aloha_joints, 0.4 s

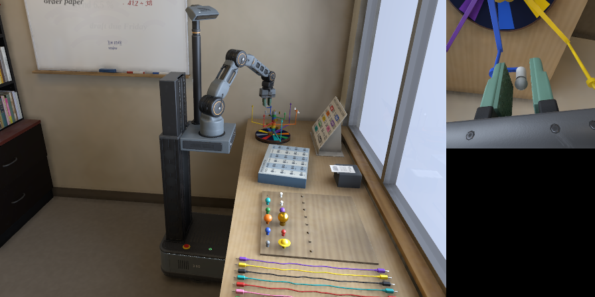R joints -53 32 90 0 58 120, 360 399 209, 0 0 -100, -92 -39 0, 23. Torso joints 573. Base. Camera 423 -1931 896, -14 90 -40, 99 15 1
[-0.928, 0.552, 1.577, -0.003, 1.012, 2.103, 0.24, 0.573, 0.000, 0.000, 0.000]

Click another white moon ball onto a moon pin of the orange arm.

[-0.910, 0.482, 1.595, -0.003, 1.064, 2.085, 0.34, 0.573, 0.000, 0.000, -0.001]
